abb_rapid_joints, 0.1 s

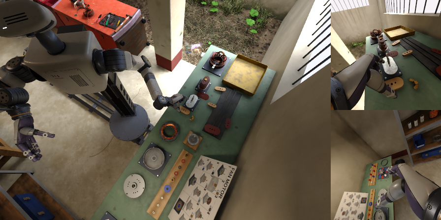R joints 94 41 -70 144 -128 98 -7, 454 -53 496, 53 73 -43, 66 -67 -33, 96, tips 15 -12 123, 21 106 124, 4 106 125, -13 107 122, -28 104 102. L joints -38 13 30 123 -25 -97 129, 147 573 91, 19 45 -87, 79 -60 -14, 70, tips 15 11 123, 15 -104 124, 6 -43 74, -10 -41 66, -22 -39 59. Torso joints 813. Base. Camera 590 453 1082, -39 -1 -92, 8 100 -5
T_ROB_R: MoveAbsJ [93.6,40.8,-70.3,143.8,-128.3,98.4,-7.3], vmax, fine, tool0;
T_ROB_R: g_MoveTo 96.0;
T_ROB_R: Set_thumb [14.9,-12.0,123.1];
T_ROB_R: Set_index [21.1,105.6,124.2];
T_ROB_R: Set_middle [3.9,106.3,125.3];
T_ROB_R: Set_ring [-12.6,106.7,121.6];
T_ROB_R: Set_little [-28.1,104.4,102.2];
T_ROB_L: MoveAbsJ [-38.0,12.7,30.3,122.9,-24.6,-97.2,129.1], vmax, fine, tool0;
T_ROB_L: g_MoveTo 69.6;
T_ROB_L: Set_thumb [15.1,11.1,123.3];
T_ROB_L: Set_index [15.0,-103.7,124.3];
T_ROB_L: Set_middle [6.4,-43.4,74.4];
T_ROB_L: Set_ring [-9.6,-40.6,65.7];
T_ROB_L: Set_little [-21.6,-38.6,59.1];
Set_torso [813.2];
Set_base [0.0,0.0,0.0];

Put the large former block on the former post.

T_ROB_L: MoveAbsJ [-30.4,12.5,31.6,119.5,-26.0,-106.3,130.7], vmax, fine, tool0;
T_ROB_L: g_MoveTo 70.8;
T_ROB_L: Set_thumb [15.3,11.8,123.2];
T_ROB_L: Set_index [15.1,-105.8,124.1];
T_ROB_L: Set_middle [6.4,-43.5,74.5];
T_ROB_L: Set_ring [-9.6,-40.6,65.9];
T_ROB_L: Set_little [-21.4,-38.6,59.1];
Set_base [-0.1,-0.1,0.0];
